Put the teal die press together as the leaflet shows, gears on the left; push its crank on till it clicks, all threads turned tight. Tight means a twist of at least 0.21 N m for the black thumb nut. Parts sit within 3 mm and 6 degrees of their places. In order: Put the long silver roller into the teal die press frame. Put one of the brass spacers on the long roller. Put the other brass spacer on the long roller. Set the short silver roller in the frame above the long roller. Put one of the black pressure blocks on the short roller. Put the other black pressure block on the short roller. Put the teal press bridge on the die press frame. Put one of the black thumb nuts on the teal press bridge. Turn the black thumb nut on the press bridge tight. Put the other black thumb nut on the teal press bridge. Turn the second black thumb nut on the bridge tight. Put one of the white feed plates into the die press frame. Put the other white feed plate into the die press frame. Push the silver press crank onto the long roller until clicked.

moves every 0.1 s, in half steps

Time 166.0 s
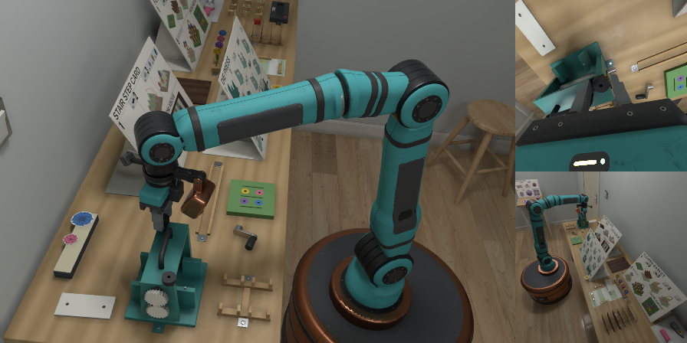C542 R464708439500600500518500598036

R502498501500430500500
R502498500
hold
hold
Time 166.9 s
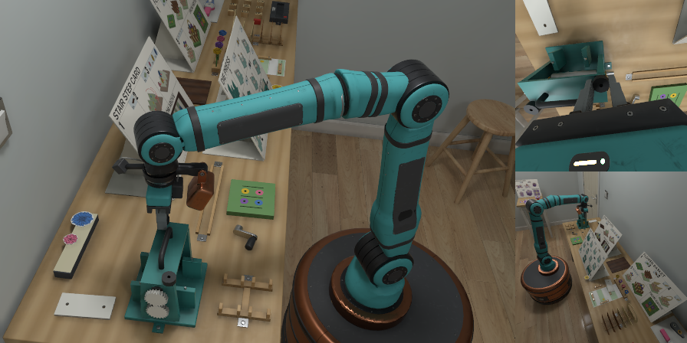C542 R464708439500600500497500600027

R502498500500524500500
R502498500500568500500
R502498500500608500500
R502498502500632500500
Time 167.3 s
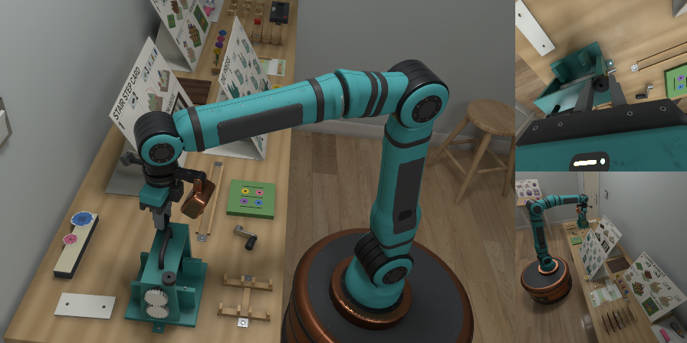C542 R464709439500600500537500593027

R502498501498638501500
R503498501498640501500
R501498502498638501500
R502498501499638502500
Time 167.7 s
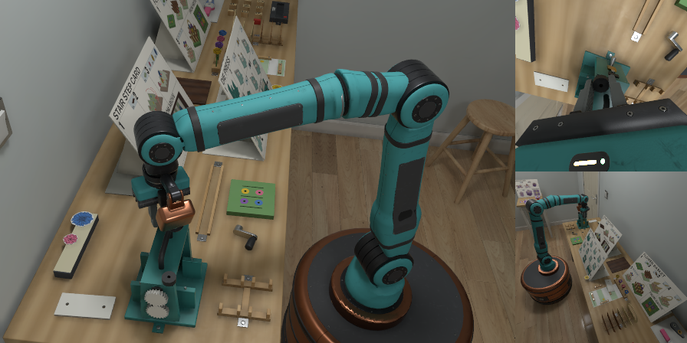C542 R464709439500600500593500536027

R502498501500640500500
R502498501500640500500
R502498500500640502500
R502498502500640502500
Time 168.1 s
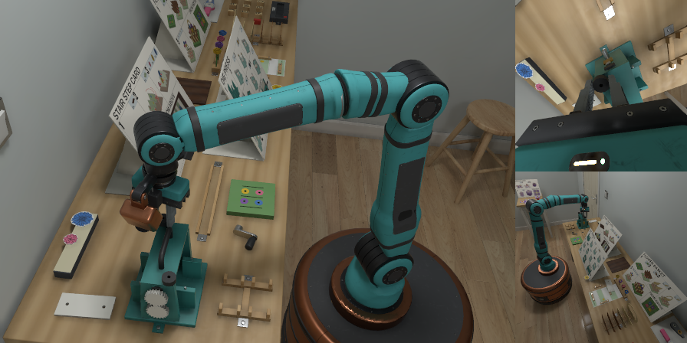C542 R464709439500600500590500456027

R503498501500640500500
R503498501498640501500
R501498501499638501500
R502498501499638502500
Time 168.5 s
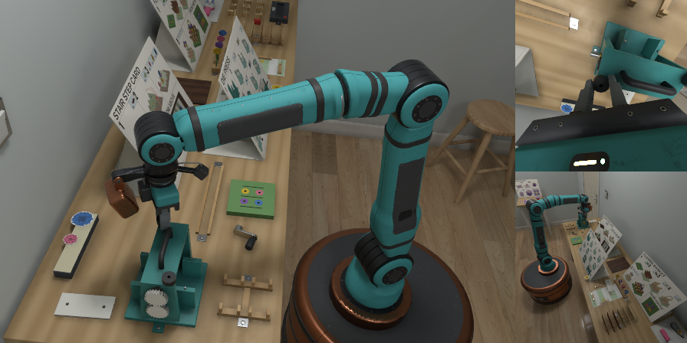C542 R464709439500600500529500404027

R502498501500638500500
R502498500500640500500
R502498500500640500500
R502498502500640500500
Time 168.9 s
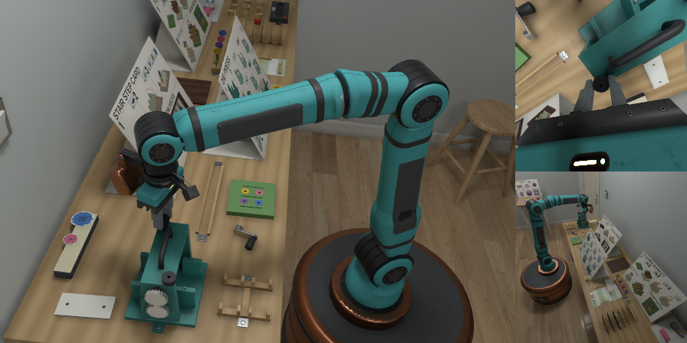C542 R464709439500600500449500414027

R503498501500640500500
R503498500500640500500
R501498501500640500500
R502498501500638500500
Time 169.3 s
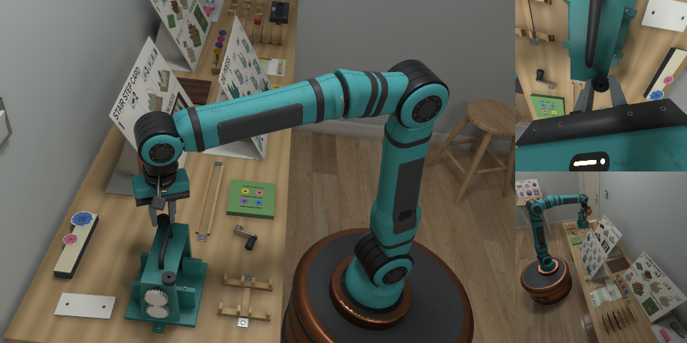C542 R464709439500600500405500469027

R502498501499638502500
R502498500500640500500
R502498502500640500500
R502498501498640501500
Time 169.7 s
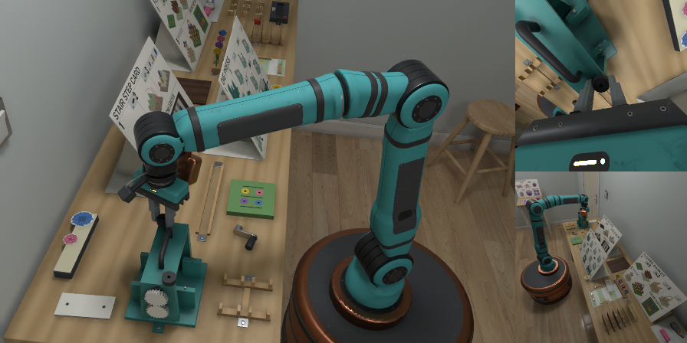C542 R464709439500600500418500557027

R503498501498614501500
R501498502500572500500
hold
hold
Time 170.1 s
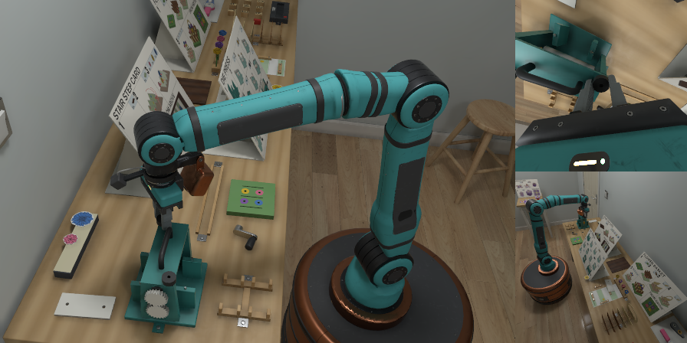C542 R464709439500600500448500585027

hold
hold
R502496501500500500510
R502496501500500500509
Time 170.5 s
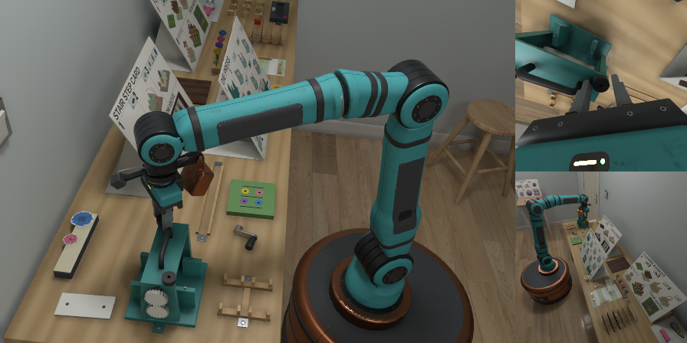C542 R464709439500600500448500585037

hold
hold
R503498499499492502500
R503498499500454500500
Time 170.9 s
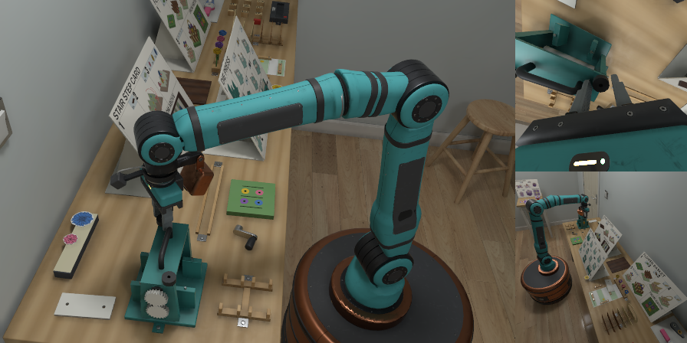C542 R464709439500600500446500584036

R502498501500410500500
R502498501502378501500
R501498501501364501500
R503498500501362502500
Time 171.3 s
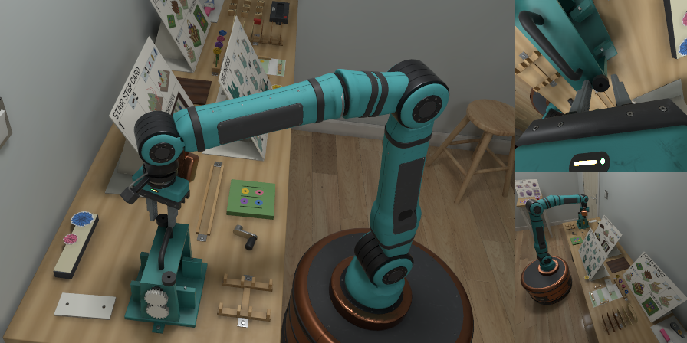C542 R464709439500600500405500530036

R502498499500360500500
R502498500500360500500
R502498500500360500500
R502496500500360500500
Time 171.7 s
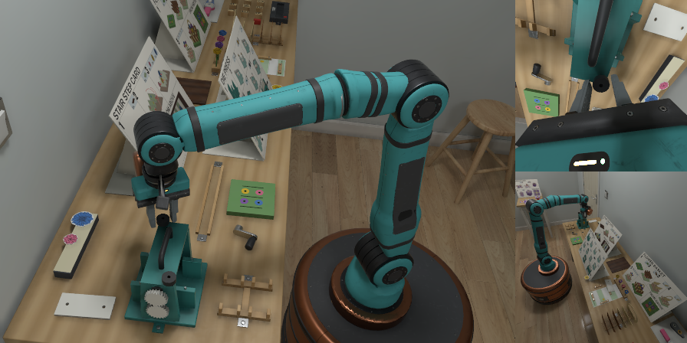C542 R464709439500600500408500460036

R502496501500362500500
R502498501502362501500
R501498501500362503500
R503498501500360500500
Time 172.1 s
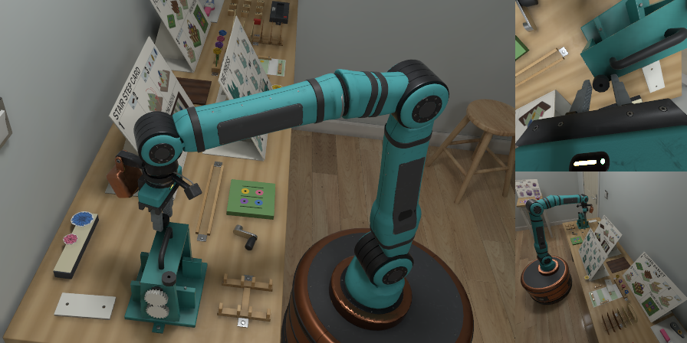C542 R464709439500600500477500403036

R503498501500360500500
R502498500500360500500
R502498500500360500500
R502496501500362500500
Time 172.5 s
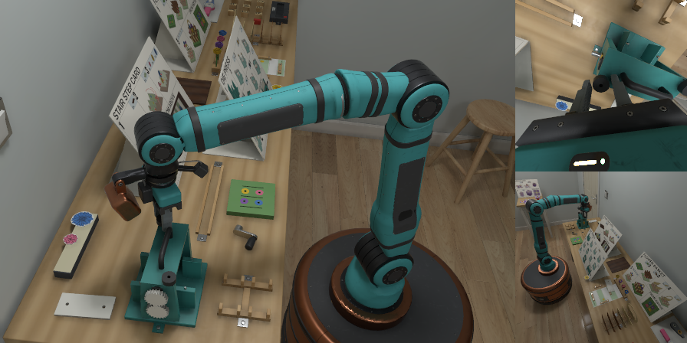C542 R464709439500600500556500417036

R502498501500362500500
R502498501500362500500
R501498502500360500500
R503496501500360500500
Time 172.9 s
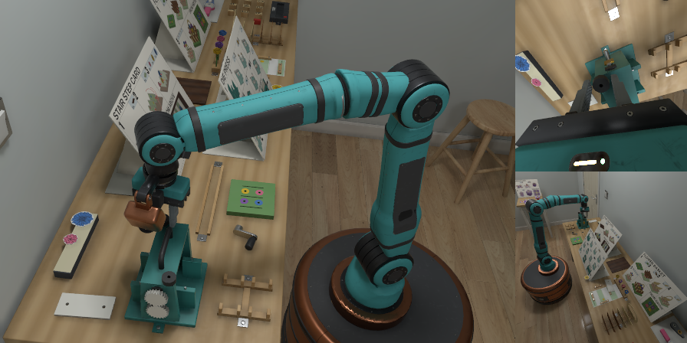C542 R464709439499600500599501484036

R502498501500360500500
R502498500500360500500
R502498500500362500500
R502498501502362501500
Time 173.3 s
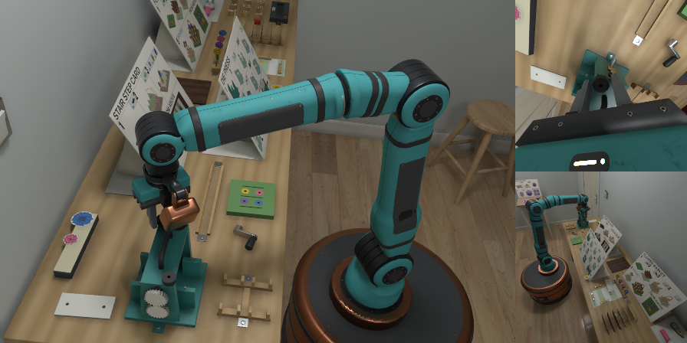C542 R464709439499600500579501562036

R502496501503362499500
R501496501501360499500
R500498500502368499500
R502498499500406500500
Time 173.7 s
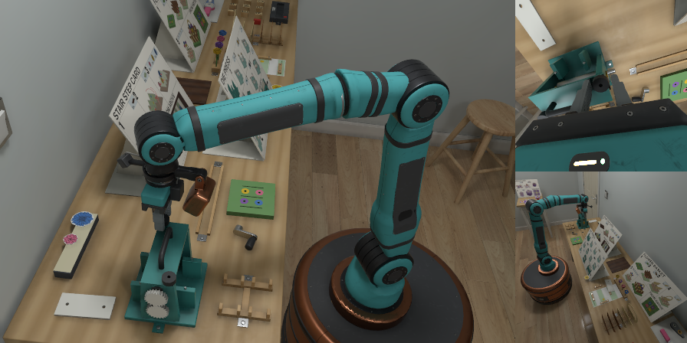C542 R464709439500600500511500599036

R502498500500450500500
hold
hold
hold
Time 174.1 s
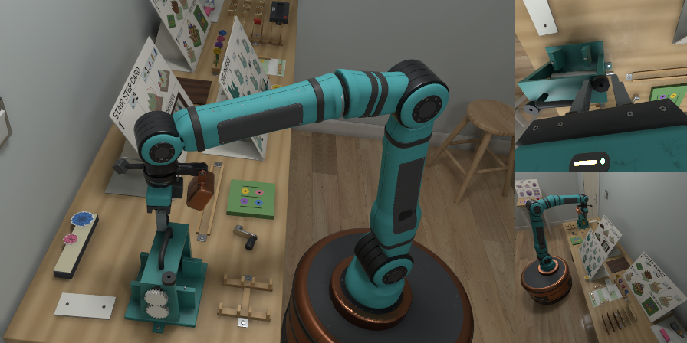C542 R464709439500600500497500600036

R502498500500500500464
hold
hold
hold
R502498502500508500500
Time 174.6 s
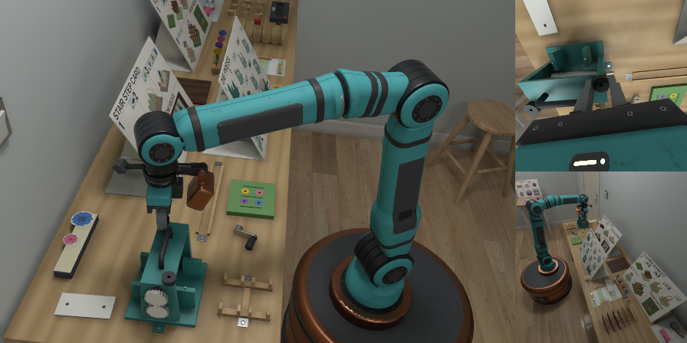C542 R464709439500600500497500600027

R502498502500546500500
R502498502500590500500
R502498502500624500500
R502498502500636500500
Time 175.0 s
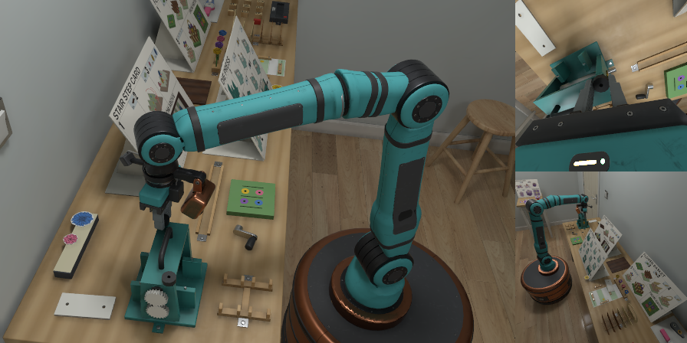C542 R464709439500600500538500593027

R503498501500638500500
R503498501498640501500
R501498501499640501500
R502498501499640502500
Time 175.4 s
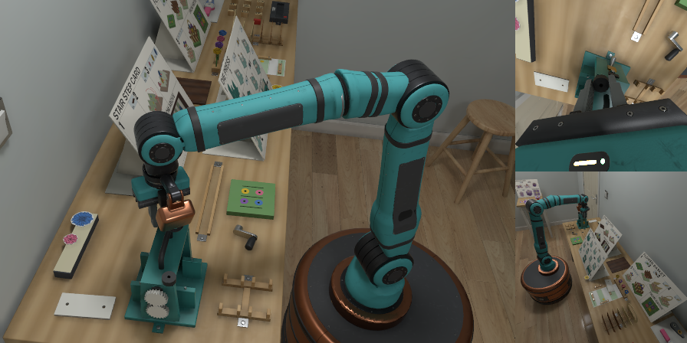C542 R464709439500600500593500536027

R502498501500638500500
R502498500500638500500
R502498502500640502500
R502498501499640502500
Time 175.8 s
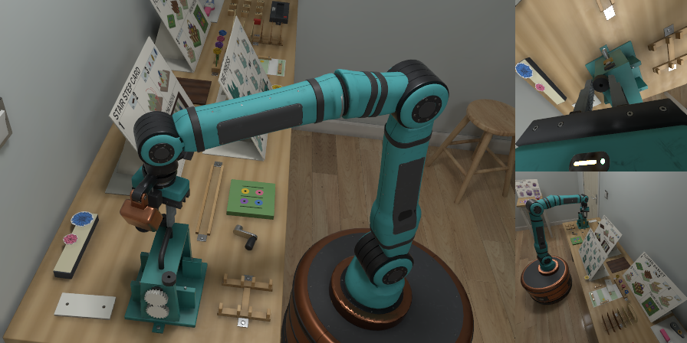C542 R464709439500600500590500456027

R503498501498640501500
R503498500498640501500
R502498501500640500500
R502498501500638500500
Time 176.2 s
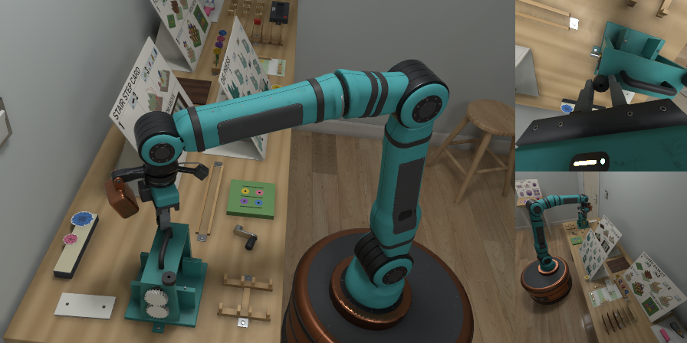C542 R464709439500600500528500404027

R502498501500638500500
R502498502500638500500
R502498502500640500500
R503498501500640500500
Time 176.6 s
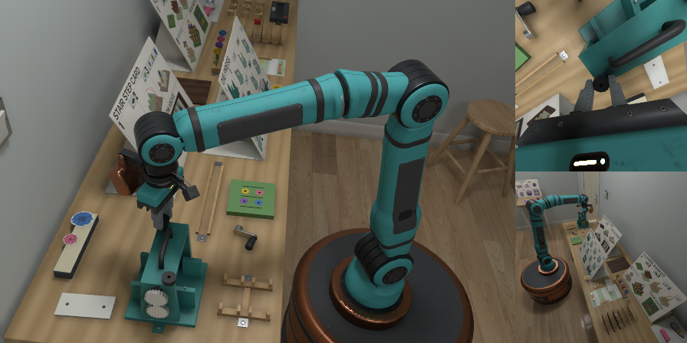C542 R464709439500600500450500414027

R503498501498640501500
R503498500499640501500
R502498501499640502500
R502498501500640500500
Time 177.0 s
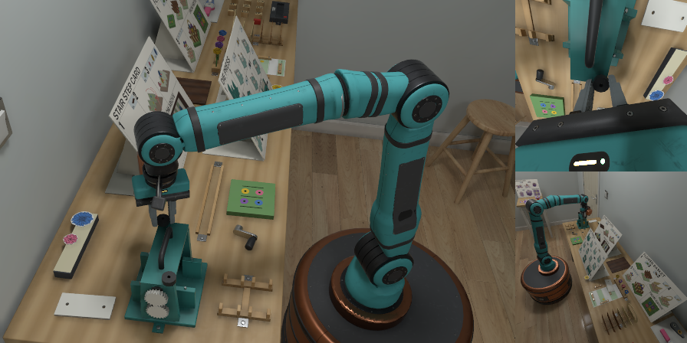C542 R464709439500600500402500479027

R502498500500638500500
R502498502500638500500
R502498502498638500500
R503498501498632501500
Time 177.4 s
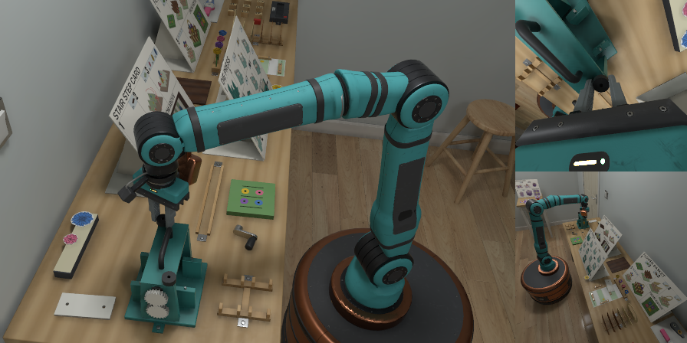C542 R464709439500600500418500557027

R503498501498594501500
R501498501500550500500
hold
hold
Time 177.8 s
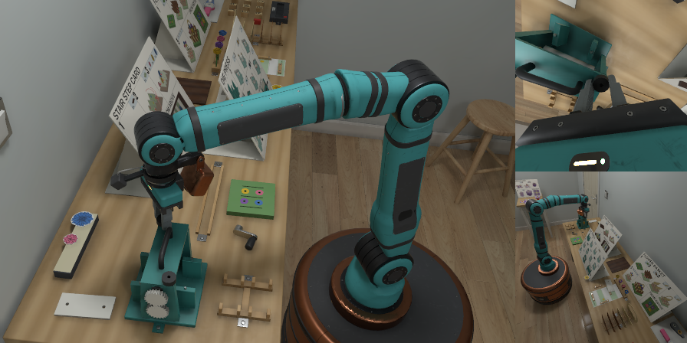C542 R464709439500600500448500585027

hold
hold
R502498501500500500510
R502498501500500500509
hold
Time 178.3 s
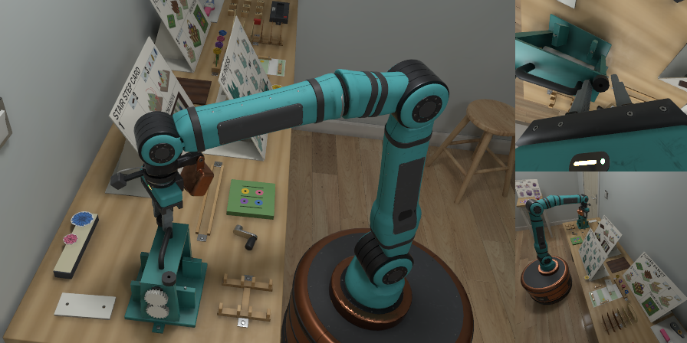C542 R464709439500600500448500585036

hold
R503498499500476500500
R503498499500432500500
R502498501500392500500
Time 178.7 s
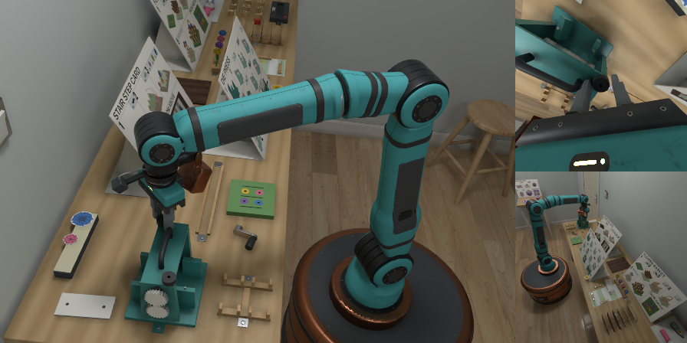C542 R464709439500600500431500572036

R502496501500370500500
R501496502501362502500
R503498501501360502500
R503498501501360502500
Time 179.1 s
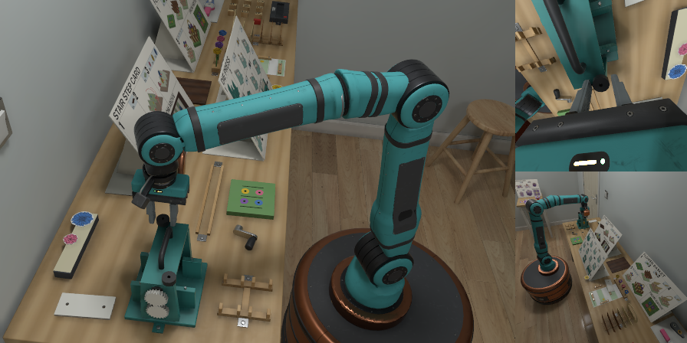C542 R464709439500600500401500510036

R502498500500360500500
R502496500500360500500
R502498501500360500500
R502498501500362500500
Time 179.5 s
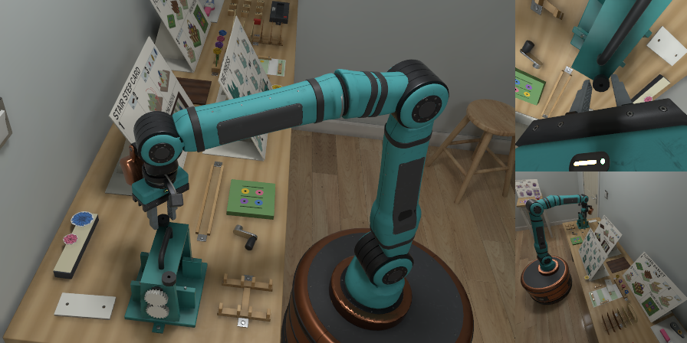C542 R464709439500600500432500426036

R503498500501362501500
R503498500501362502500
R503496501500360500500
R502496501500360500500
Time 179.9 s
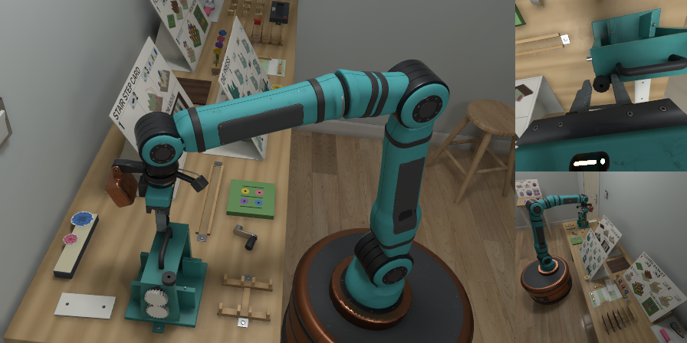C542 R464709439500600500508500400036

R502498500500360500500
R502498500500362500500
R502498501500362500500
R502498501500362500500
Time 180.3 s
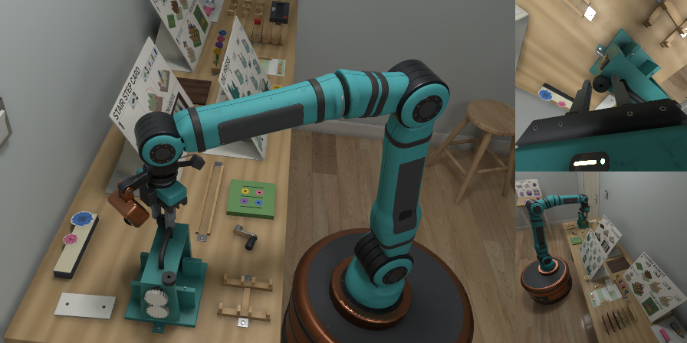C542 R464709439500600500578501438036

R501498501500360500500
R503498501500360500500
R500496500500360500500
R502498500500360500500
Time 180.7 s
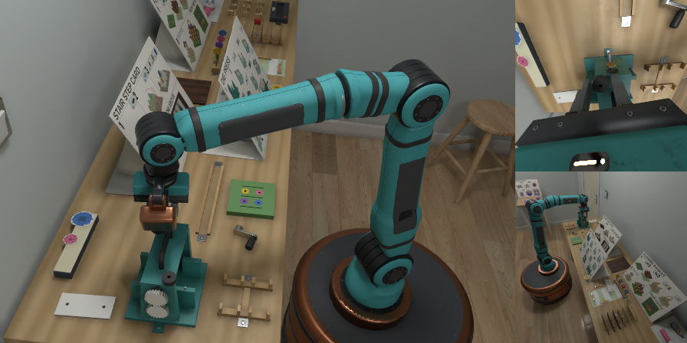C542 R464709439499600500599501515036

R502498500500362500500
R502498501500362500500
R502496501503362499500
R502496501503360500500
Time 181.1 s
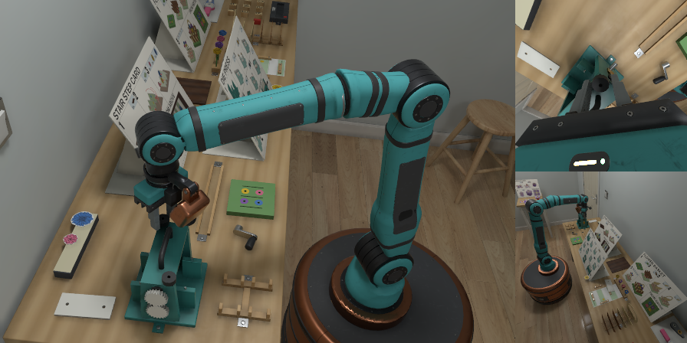C542 R464709439499600500565501576036

R501498502502360499500
R503498501500384500500
R502498499500430500500
R502498500500470500500
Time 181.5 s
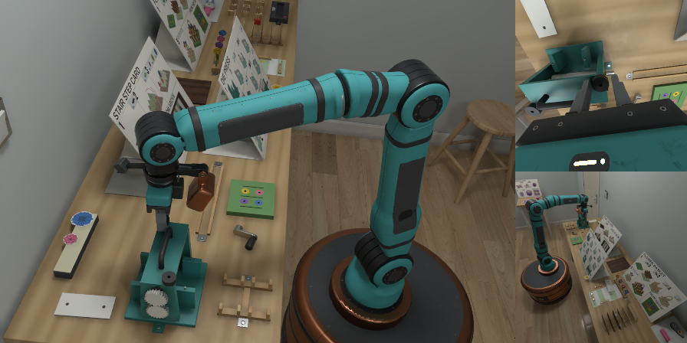C542 R464709439500600500499500600036

hold
hold
hold
R502498500500500500464
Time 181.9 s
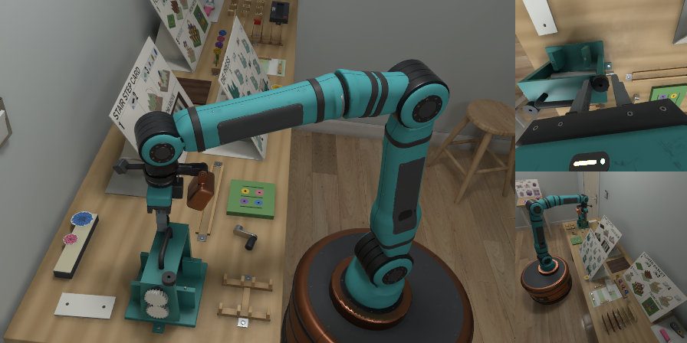C542 R464709439500600500497500600032

hold
hold
hold
R502498502500524500500
R502498502500568500500
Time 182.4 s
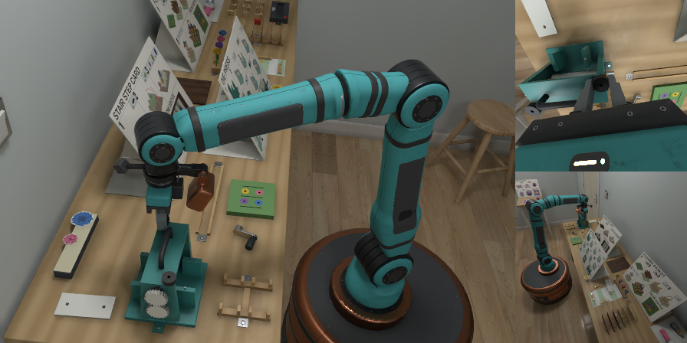C542 R464709439500600500504500600027

R502498502500610500500
R502498502500632500500
R502498501500638500500
R503498501500640500500
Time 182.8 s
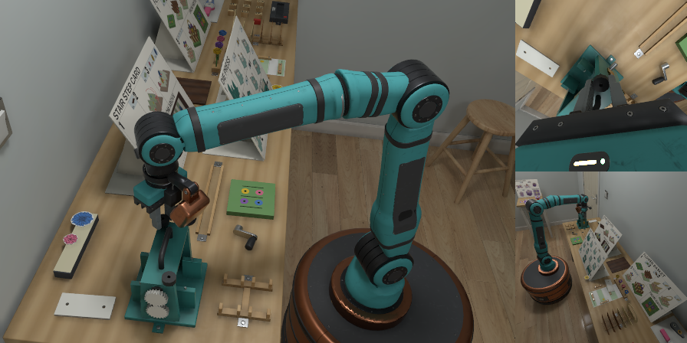C542 R464709439500600500571500571027

R501498502500640500500
R502498501500642500500
R502498501500640500500
R501498502500640500500
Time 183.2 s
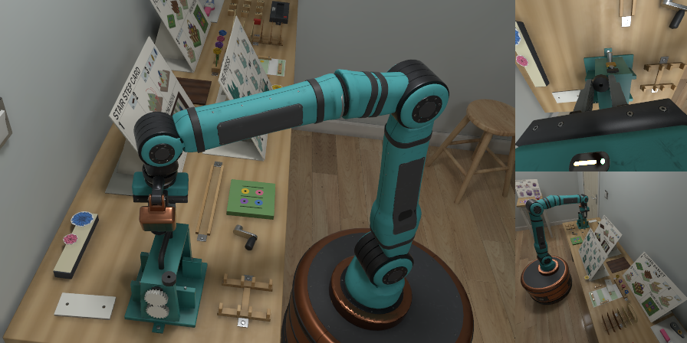C542 R464709439500600500600500506027

R502498502500640500500
R502498502498640500500
R503498503498640501500
R504498502498640501500
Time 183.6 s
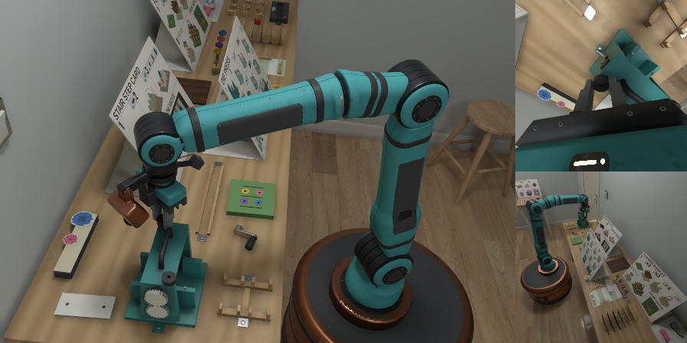C542 R464709439500600500564500424027

R503498503500640500500
R503498502500640500500
R504498502500638500500
R504498501500638500500
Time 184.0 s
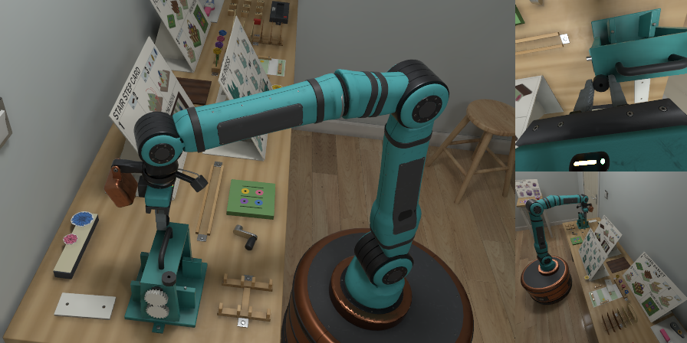C542 R464709439500600500488500401027

R504498502500640500500
R502498502498640500500
R503498501498640501500
R503498500498640501500
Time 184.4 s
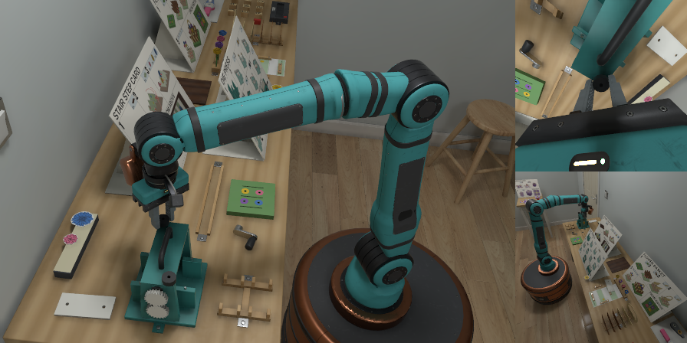C542 R464709439500600500419500442027

R503498500499640501500
R502498501500640500500
R502498501498638499500
R502498500498638500500
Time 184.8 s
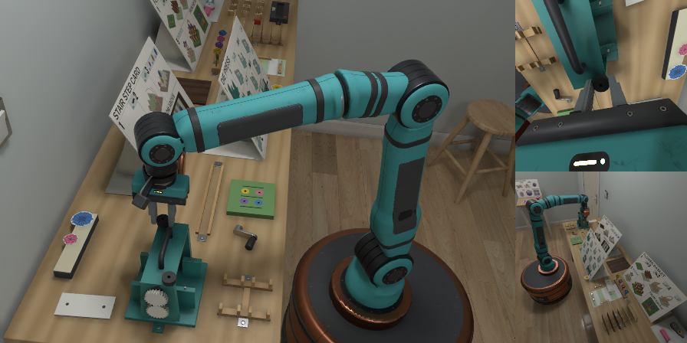C542 R464709439500600500402500520027

R502498502498638500500
R503498501498640501500
R503498501498616501500
R503498500500572500500
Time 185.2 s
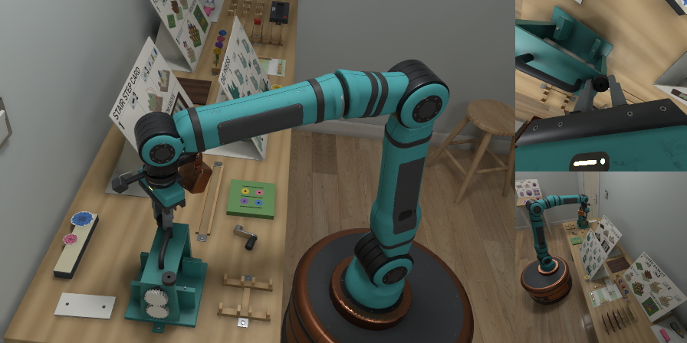C542 R464709439500600500442500582027

hold
hold
hold
hold
R502498501500500500510
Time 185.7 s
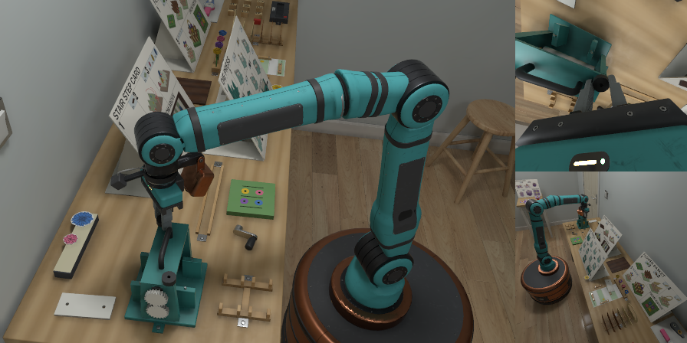C542 R464709439500600500448500585027

R502498501500500500509
hold
hold
R502496501500492500500
R502496501500454500500
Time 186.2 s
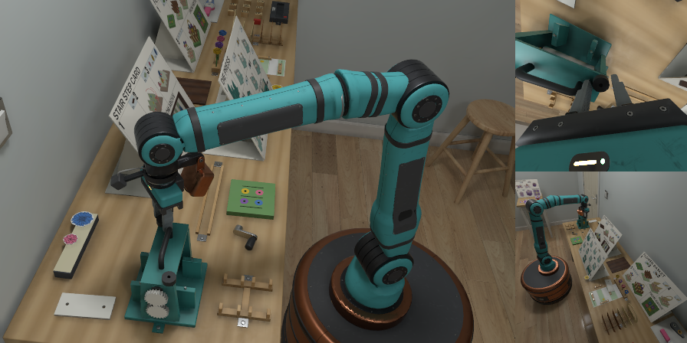C542 R464709439500600500447500585036

R502496501500410500500
R503498500500378500500
R503498500500366500500
R503498500501362502500
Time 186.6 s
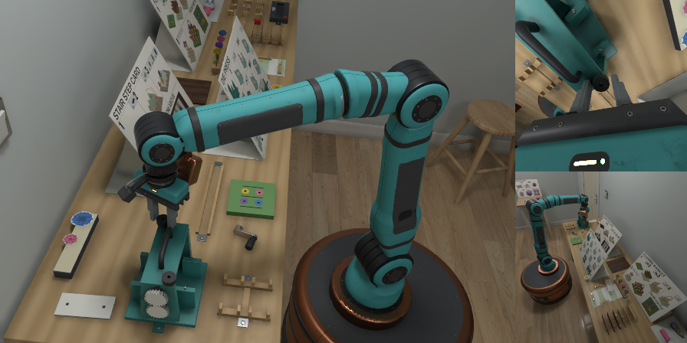C542 R464709439500600500408500540036

R503498501501360502500
R502498500500360502500
R502498500500360500500
R502498500500360500500
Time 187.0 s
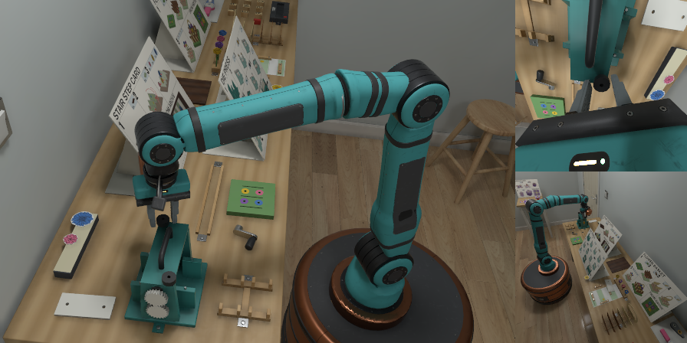C542 R464709439500600500405500470036

R502498501500362500500
R502496501500362500500
R501496501501362501500
R501498502501360502500
